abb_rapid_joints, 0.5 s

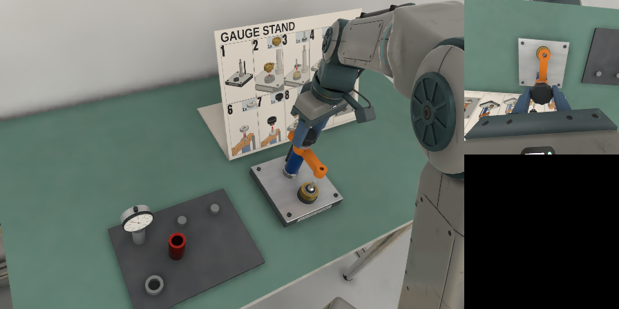R joints 9 21 -44 108 18 57 136, 385 -318 1015, 1 0 -100, 29 96 0, 43. Torso joints 502. Base. Camera 280 222 1537, 28 -58 -77, -80 -58 15
MoveAbsJ [8.7,21.4,-44.0,108.1,17.8,57.2,136.5], vmax, fine, tool0;
g_MoveTo 42.7;
Set_torso [502.4];
Set_base [0.0,0.0,0.0];

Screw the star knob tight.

MoveAbsJ [8.0,21.1,-44.4,108.3,17.4,56.9,137.5], vmax, fine, tool0;
g_MoveTo 56.7;
